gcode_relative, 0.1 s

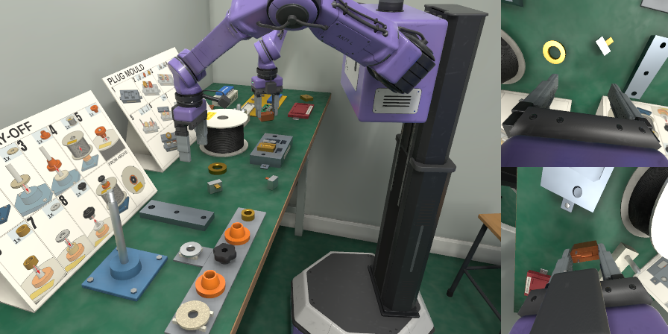R 366 -175 79, 0 0 -100, 93 37 0, 50. L 549 175 106, 0 0 -100, 24 97 -1, 94. Base. Camera 340 1093 553, 6 -88 -48, -100 -6 -1

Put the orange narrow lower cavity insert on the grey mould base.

T1 G91 G1 X-1.1 Y8.4 Z0.9 A-0.2 B0.2 C7.4 S39.7
